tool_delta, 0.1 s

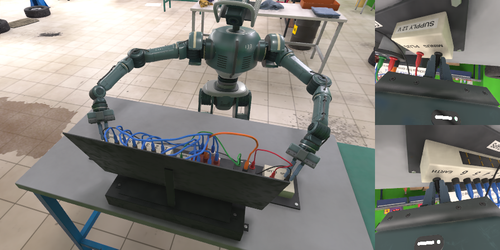R -376 695 726, 20 71 -67, 96 0 27, 12. L 402 703 517, -51 70 -50, 71 1 -71, 12. Base. Camera 779, 0 65 76, 100 -1 0

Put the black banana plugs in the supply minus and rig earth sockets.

R500501499500501500510 L499499499500500500510 B500500500
